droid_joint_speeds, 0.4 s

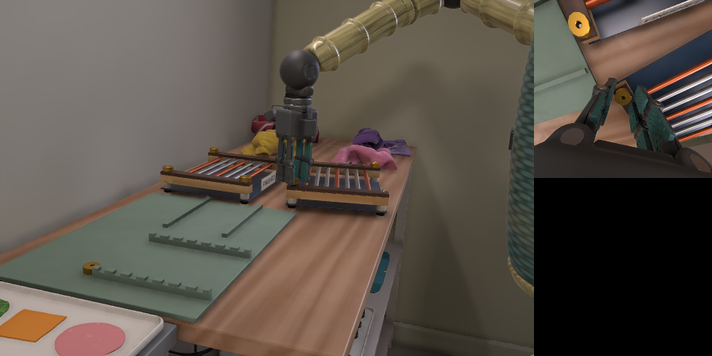R joints 119 45 47 117 -80 -63 87, 652 -214 80, 0 0 -100, -43 -90 0, 32. Torso joints 675. Base. Camera 147 862 366, 46 -86 -24, -88 -48 5

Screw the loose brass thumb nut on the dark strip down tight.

[-0.06, 0.04, 0.09, 0.00, -0.04, -0.07, -1.91, 0.71, 0.000, 0.000, 0.000, 0.000]
